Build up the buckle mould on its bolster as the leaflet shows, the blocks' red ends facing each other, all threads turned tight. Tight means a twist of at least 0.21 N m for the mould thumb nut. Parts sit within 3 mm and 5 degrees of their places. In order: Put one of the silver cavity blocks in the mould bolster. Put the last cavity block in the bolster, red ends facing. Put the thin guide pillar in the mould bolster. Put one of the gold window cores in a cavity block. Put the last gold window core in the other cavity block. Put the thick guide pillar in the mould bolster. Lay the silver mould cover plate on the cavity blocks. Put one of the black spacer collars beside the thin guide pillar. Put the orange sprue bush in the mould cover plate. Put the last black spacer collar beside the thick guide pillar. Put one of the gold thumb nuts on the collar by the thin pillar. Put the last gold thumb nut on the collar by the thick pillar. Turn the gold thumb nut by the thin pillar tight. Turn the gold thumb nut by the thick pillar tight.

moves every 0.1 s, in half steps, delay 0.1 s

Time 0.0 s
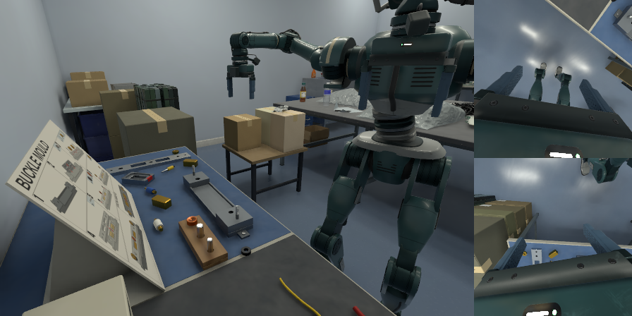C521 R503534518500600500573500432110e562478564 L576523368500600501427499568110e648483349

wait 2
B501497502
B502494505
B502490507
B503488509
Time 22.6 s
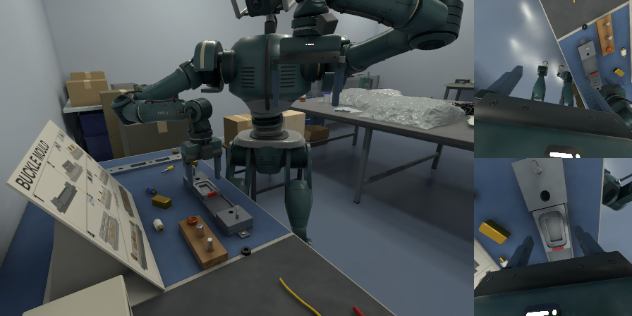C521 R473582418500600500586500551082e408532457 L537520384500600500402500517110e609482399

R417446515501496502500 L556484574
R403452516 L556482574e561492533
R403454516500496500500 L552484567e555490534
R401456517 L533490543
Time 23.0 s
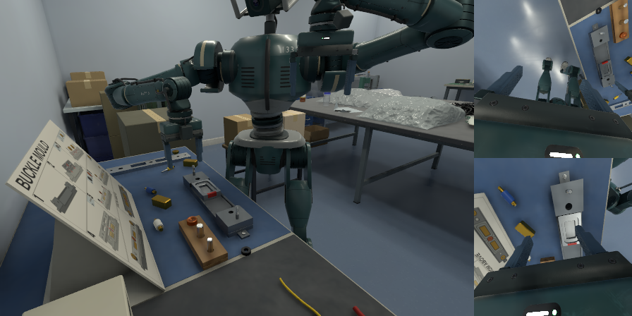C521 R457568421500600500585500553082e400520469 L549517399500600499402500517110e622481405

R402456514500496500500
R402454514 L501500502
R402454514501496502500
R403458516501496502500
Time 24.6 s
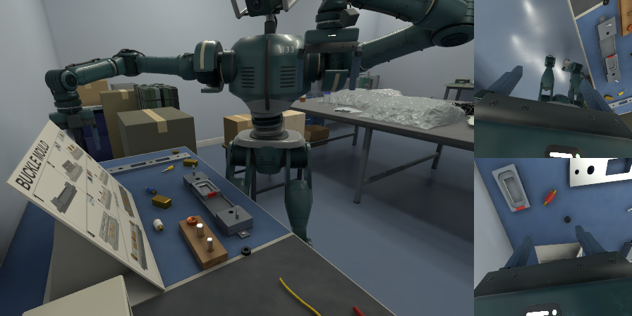C521 R372564435501600500579500561082e396497505 L554516405500600500401500517110e626481408

R404552514
R406550513498496501500
R411548511
R444530506
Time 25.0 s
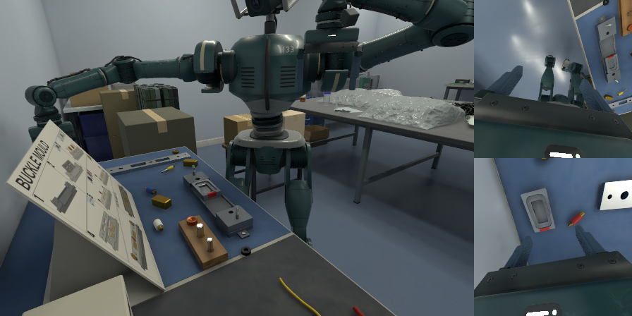C521 R351575439501600500577499563082e395504497 L554516405500600500401500517110e626481408

hold
R499500498
hold
R501506497
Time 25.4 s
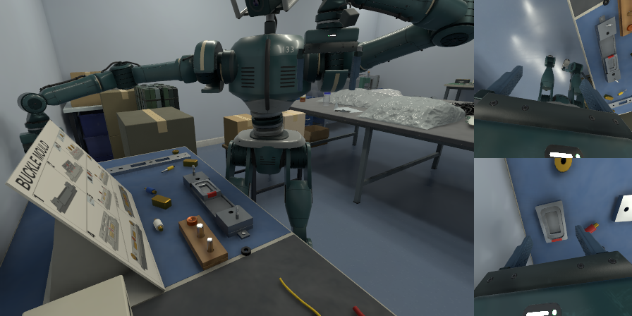C521 R344578440500600500577500564082e395508493 L554516405500600500401500517110e626481408

R502530499500502500500
R500554500
R500560500500502500500
R500552500e499512481
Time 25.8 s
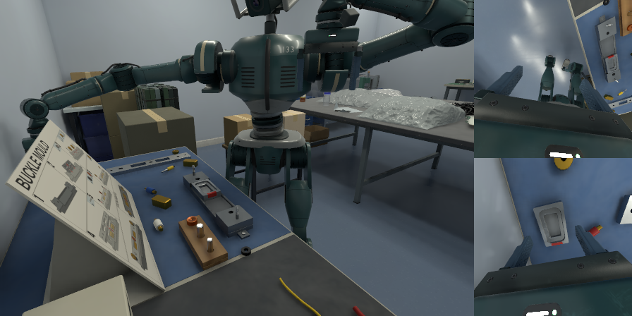C521 R344585440500600500577500563082e395510491 L554516405500600500401500517110e626481408

R501536502e502506488
R500520500
R501512502
hold
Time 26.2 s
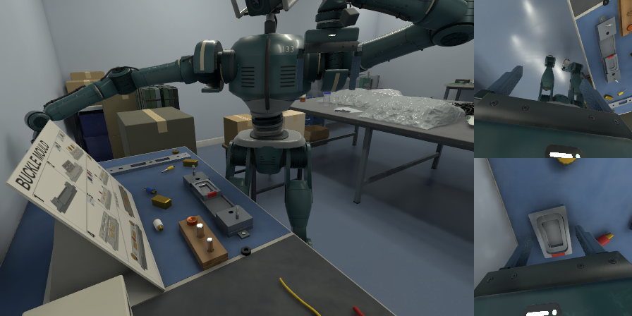C521 R344593440500600500578500563082e395512489 L554515405500600500402500517110e626480408

hold
hold
R500500500500500500460
R500500500500500500460
R500500500500500500460
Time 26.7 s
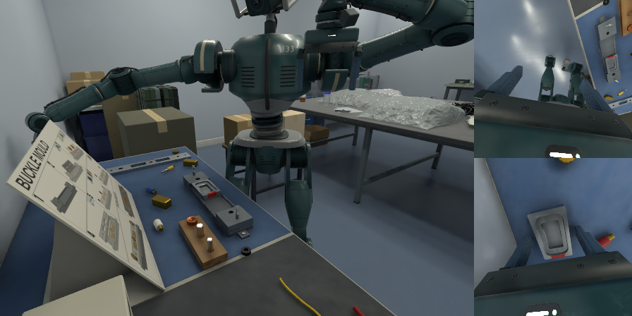C521 R344593440500600500578500563077e395512488 L554516405500600500401500517110e626480408

R500500500500500500460
R500500500500500500460
R500500500500500500490
R500500500500500500490
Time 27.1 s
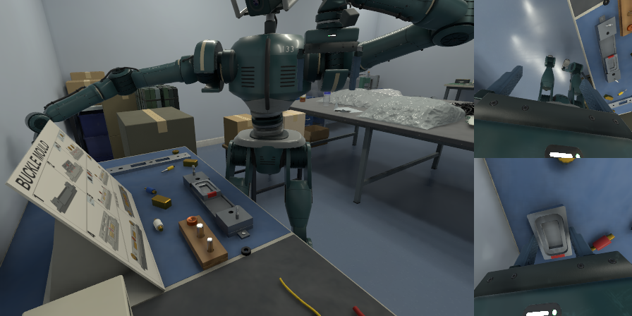C521 R344593440500600500578500563058e395512488 L554516405500600500401500517110e626480408

R500500500500500500490
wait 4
R500478500
R500454500500498500500
R502428499500486500500
R512416497500470500500
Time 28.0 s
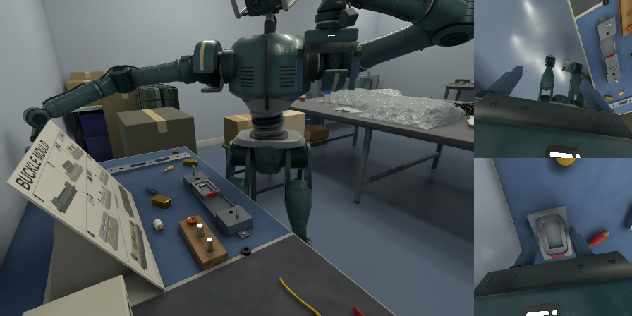C521 R344588440500600500577500564058e395510490 L553516404501600500401501517110e626480408

R531422492500462500500
R552434485498462501500
R564442482500462500500
R568442481500462500500
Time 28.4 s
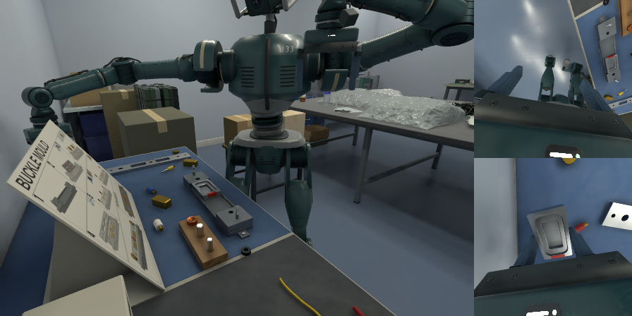C521 R352573438500600500556500583058e395504497 L554516405501600500401501517110e626480408

R568444481500462500500
R568444481500464500500
R568444481500464500500
R567444479499462498500
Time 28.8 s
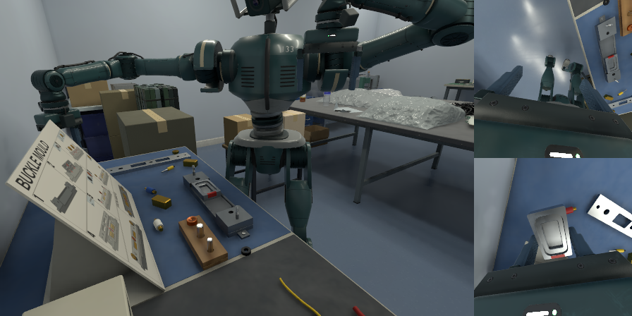C521 R367561433499600500531500595058e396499502 L554516405501600500401501517110e626480408

R568444481499462498500
R568444481500462500500
R568444481500462500500
R568444481500462500500
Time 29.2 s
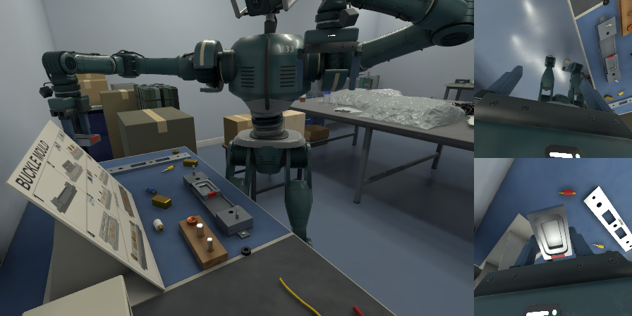C521 R381550429500600500503500600058e396498503 L554516405501600500401501517110e626480408

R568446481500462500500
R568446481499462498500
R567446479499464498500
R568448481500462500500
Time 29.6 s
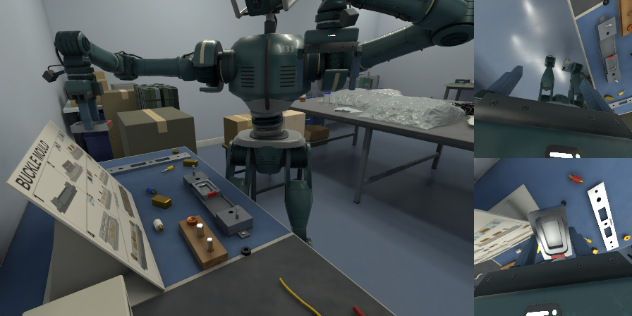C521 R396539425500600500475500597058e395500499 L554516405501600500401500517110e626480408

R568456481500462500500
R566466482500464500500
R566478482500464500500e499508455
R568490481500462500500e501504454
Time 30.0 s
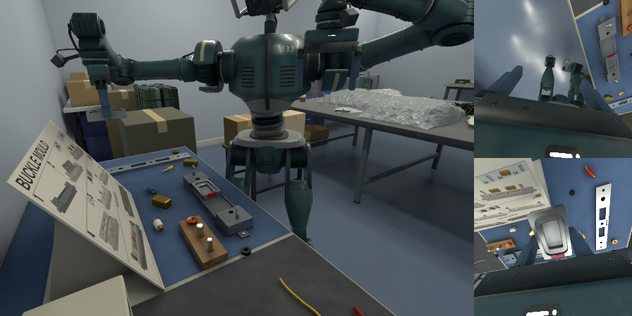C521 R410530420500600500449500586058e395504489 L554516405500600500401500517110e626480408

R570502480499462498500
R570512480499462498500
R568524481500462500500
R568534481500464500500
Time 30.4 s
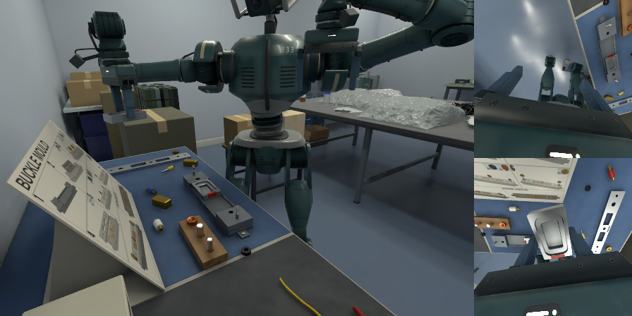C521 R425532416500600500426500567058e395506480 L554516405500600500401500517110e626481408

R568542481500464500500
R568546481500462500500
R568546481499462498500
R569544478499462498500e517518452
